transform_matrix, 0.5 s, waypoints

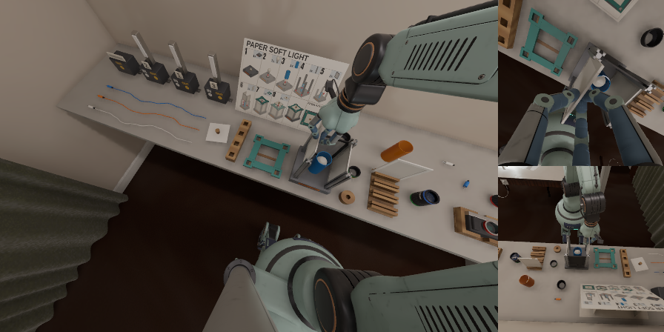R 361 124 251, 0 4 -100, 2 -100 -4, 1, tips 0 -11 146, 6 5 146, -6 5 146. Base. Camera 24 231 702, 34 13 -93, 37 -93 0
matrix: 1.000 0.015 0.001 0.361 0.015 -0.999 0.035 0.124 0.001 -0.035 -0.999 0.251; gripper: 0.001; thumb: 0.000 -0.011 0.146; index: 0.006 0.005 0.146; middle: -0.006 0.005 0.146
base: 0.000 0.000 0.000

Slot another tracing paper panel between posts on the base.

matrix: 1.000 0.023 0.003 0.361 0.023 -0.999 0.044 0.125 0.004 -0.044 -0.999 0.185; gripper: 0.000; thumb: 0.000 -0.001 0.141; index: -0.005 -0.003 0.139; middle: 0.004 -0.002 0.139
